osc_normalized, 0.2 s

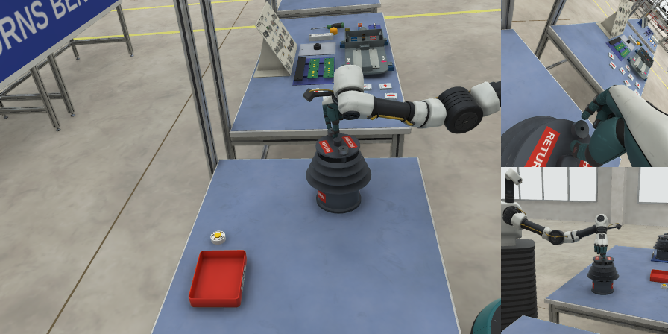R 531 -564 226, 0 0 -100, -31 -95 0, 22, tips 15 21 124, 16 72 125, 6 44 74, -10 40 66, -22 40 59. Base. Camera 1222 419 923, -32 -77 -56, -88 46 -12

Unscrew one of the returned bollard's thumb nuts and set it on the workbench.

[0.000, 0.000, 0.000, -0.006, 0.001, -0.016, 0.55, 0.000, 0.000, 0.000, 0.000, 0.000, 0.000, 0.000, 0.000, 0.000, 0.000, 0.000, 0.000, 0.005, -0.006, 0.005, 0.000, 0.000, 0.000]
